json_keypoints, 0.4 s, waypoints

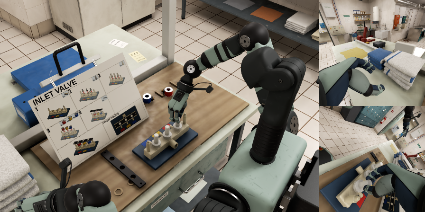R 427 -159 116, 0 0 -100, 4 100 0, 11, tips 11 27 104, 20 50 105, 6 51 106, -8 34 51. L 480 440 268, 63 -31 -71, -45 -89 0, 44, tips 13 -11 104, 19 -67 105, 5 -68 105, -8 -33 56. Camera -71 648 1060, 43 -59 -68, -81 -59 0
{"right": {"points": [427.1, -158.8, 236.4, 426.7, -173.8, 116.4, 427.9, -143.3, 116.5], "thumb": [11.0, 27.1, 104.1], "index": [20.4, 49.7, 105.4], "middle": [6.0, 50.6, 105.9], "ring": [-8.3, 33.7, 50.5]}, "left": {"points": [405.3, 478.2, 353.7, 466.1, 411.8, 268.1, 494.9, 469.2, 268.1], "thumb": [13.0, -10.8, 104.1], "index": [19.4, -67.4, 105.2], "middle": [5.5, -67.7, 105.2], "ring": [-8.2, -33.5, 55.6]}}

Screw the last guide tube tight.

{"right": {"points": [425.4, -158.8, 237.0, 418.6, -165.5, 116.9, 433.8, -152.4, 117.0], "thumb": [15.9, 40.0, 100.1], "index": [19.0, 43.3, 103.4], "middle": [5.1, 41.8, 101.9], "ring": [-8.3, 34.2, 48.0]}, "left": {"points": [405.6, 478.0, 353.7, 466.3, 411.6, 268.0, 495.2, 469.1, 268.1], "thumb": [13.3, -10.3, 104.1], "index": [19.4, -67.3, 105.2], "middle": [5.5, -67.6, 105.2], "ring": [-8.2, -33.5, 55.7]}}
